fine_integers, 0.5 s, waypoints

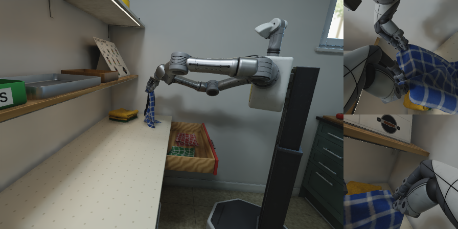R 923 -118 1096, 38 19 -90, 91 -25 33, 0, tips 17 40 134, 24 55 136, 6 56 136, -11 51 132. L 858 6 1097, 47 9 -88, -59 77 -24, 0, tips 18 -43 133, 24 -59 135, 6 -60 135, -11 -56 131. Base. Camera 39 1241 1313, 43 -86 -26, -88 -46 7
92266,-11798,109615,23317,18626,6535,0,1674,3969,13431,2449,5535,13592,629,5623,13595,-1104,5126,13157,85812,607,109673,-9240,24863,-1153,0,1752,-4349,13264,2404,-5877,13463,611,-6011,13455,-1141,-5588,13126,0,0,0

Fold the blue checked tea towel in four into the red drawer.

88615,-14290,106094,23330,18652,6525,0,1781,5191,13092,2283,4724,13286,597,5077,13327,-1105,5115,13152,82157,-1920,106085,-9243,24885,-1161,0,1762,-4957,13053,2332,-5464,13290,607,-5833,13382,-1143,-5654,13126,-3,-4,1
